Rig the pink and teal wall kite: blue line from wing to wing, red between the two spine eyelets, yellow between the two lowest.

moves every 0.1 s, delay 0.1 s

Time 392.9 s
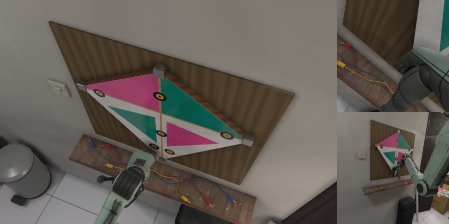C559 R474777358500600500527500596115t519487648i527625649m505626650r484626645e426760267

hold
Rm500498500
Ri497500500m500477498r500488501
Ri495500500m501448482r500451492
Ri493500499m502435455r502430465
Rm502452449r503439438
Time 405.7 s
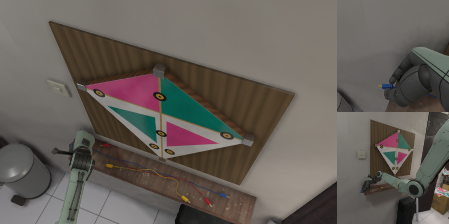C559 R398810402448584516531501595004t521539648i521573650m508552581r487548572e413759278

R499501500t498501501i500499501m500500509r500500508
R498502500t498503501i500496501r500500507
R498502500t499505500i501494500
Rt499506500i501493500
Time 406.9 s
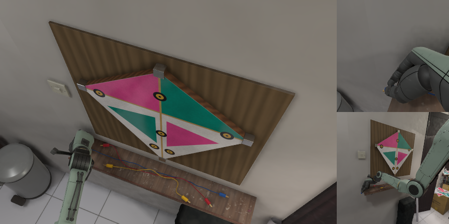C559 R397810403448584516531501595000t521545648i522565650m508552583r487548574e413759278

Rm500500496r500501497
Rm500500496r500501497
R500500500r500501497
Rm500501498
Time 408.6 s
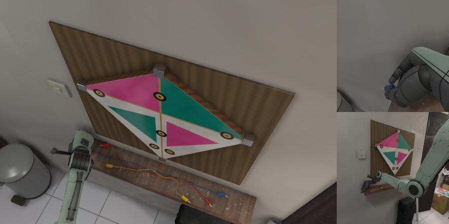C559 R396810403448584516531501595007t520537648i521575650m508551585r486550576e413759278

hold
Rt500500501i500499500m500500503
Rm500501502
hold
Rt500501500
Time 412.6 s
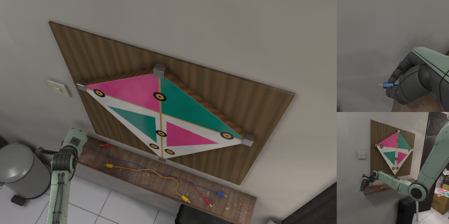C559 R394803402465590524541492591000t518544648i522570649m509554576r486552567e409760274

R501457487509514494500
R505457485509514494500
R509456484509514494500
R512455483508515494500
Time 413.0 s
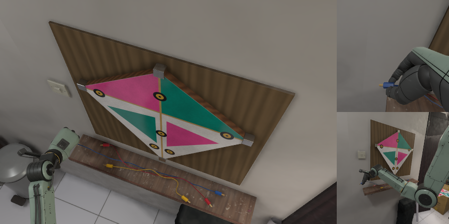C559 R396783397480588543557475578000t518544648i522570649m509554576r486552567e407762265

R515455482507515494500
R516456482507514493500t506522491
R518456484507514493500
R519456485507514494500
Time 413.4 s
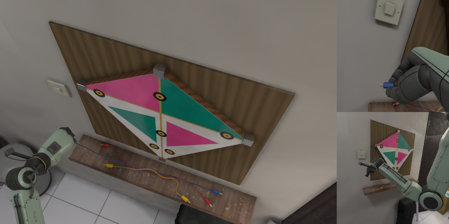C559 R404763389499583556570460560000t519544648i522570649m509554576r486552567e406763260

R520457486507514494500
R521457486506515493500
R521457487506515493500
R522458489507515494500
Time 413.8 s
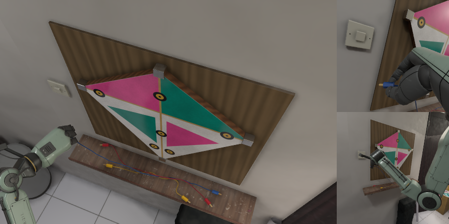C559 R413743383520576562576448539000t519544648i522570649m509554576r486552567e405763262

R523458491507515494500
R523458492507515493500
R523458494507516493500
R523458496507516493500
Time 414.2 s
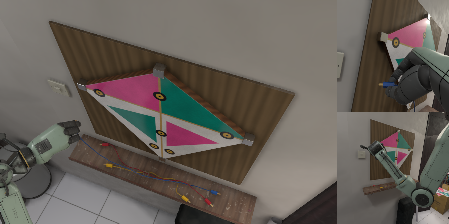C559 R424724378540566564577438515000t519544648i522570649m509554576r486552567e402761269

R523460498507515493500
R522463500507515493500
R520467503508515493500
R517471505508514494500
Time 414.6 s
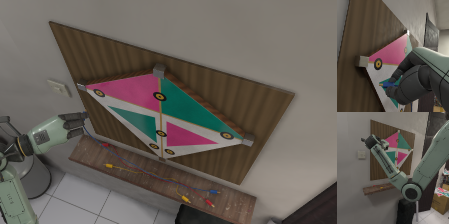C559 R435706377561553559571430490000t519544648i522570649m509554576r486552567e399757281

R513478507507513494500
R510485508506511495500
R507492507504508496500
R504497505503505497500
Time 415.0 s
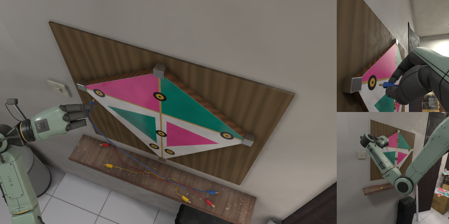C559 R441696380575543551562427471000t519544648i522570649m509554576r486552567e397752292

R501499502
Rt506522492
hold
hold
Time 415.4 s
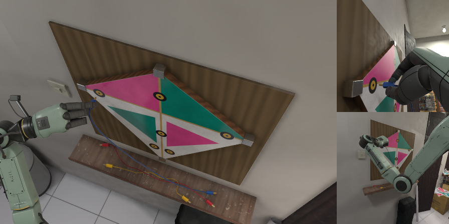C559 R442696381577540549559426467000t519544648i522570649m509554576r486552567e397751294

hold
hold
hold
R502500506497501501500
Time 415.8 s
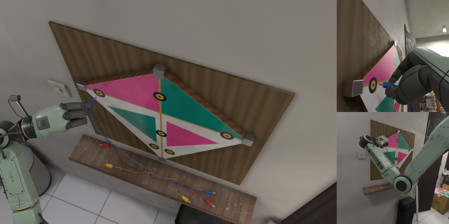C559 R442696381577540550559426467000t520544648i522570649m509554576r486552567e397751294

R504500511495503502500
R505500511496502502500
R504500509
R503500507
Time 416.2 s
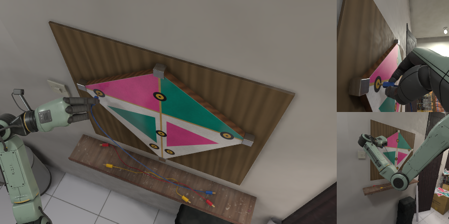C559 R443696385577544545560426470000t520544648i522570649m509554576r486552567e397749298

R502500505499499500500
R501501505498498501500
R501502505498498501500
R501501504
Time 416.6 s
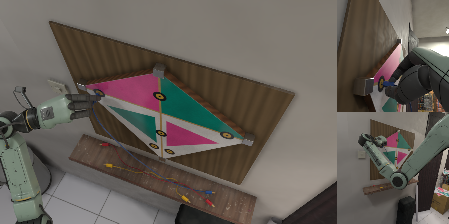C559 R444696387576546546561426472000t520544648i522570649m509554576r486552567e398748299

hold
hold
hold
Rt505529488i505474489
Rt505530487i505473488
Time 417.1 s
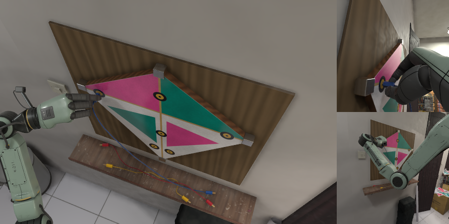C559 R444696387576546546561426473000t520544648i522570649m509554576r486552567e398748300

R501502504499498501500t505531487i505472488
R502503507497497501500
R502503508
R502504508t505529487i504470486
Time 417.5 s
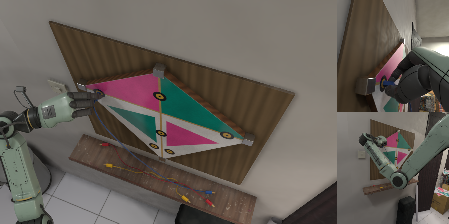C559 R445697388575547547562426475000t521546648i523571650m509554576r486552567e398748300

R501504509499499501500
R502505510
R503506511
R503506512499499500500
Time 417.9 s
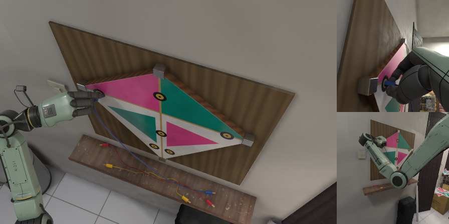C559 R445697389574548547563426476000t519547647i522572650m509554576r486552567e398748301

Rt507526488
Rt504527488
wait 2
R501503506
R501502502
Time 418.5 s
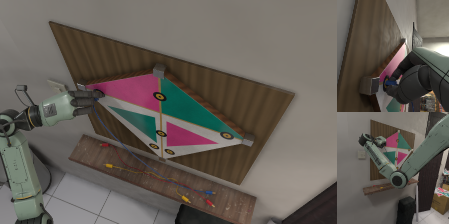C559 R445697389575548546563426475000t519548647i522573650m509554576r486552567e398747301

R500500500
R500499499
R500499499
hold
